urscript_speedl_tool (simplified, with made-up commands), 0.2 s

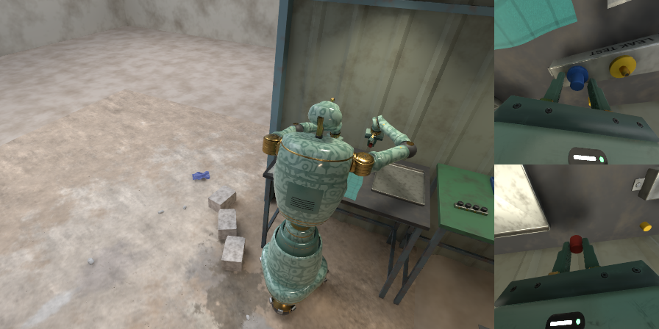R 864 1058 1669, 11 95 28, -93 1 36, 22. L 644 1143 1732, 16 98 12, -57 0 82, 44. Base. Camera 1206, 1 60 80, 100 -2 0

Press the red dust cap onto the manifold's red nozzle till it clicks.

right: speedl(in_tool([0.000, 0.000, 0.000, 0.00, 0.00, 0.00]), a=5)
right: rq_move(255)
left: speedl(in_tool([-0.005, 0.002, -0.019, 0.00, 0.00, 0.00]), a=5)
left: rq_move(152)
set_base([0.000, 0.000, 0.00])
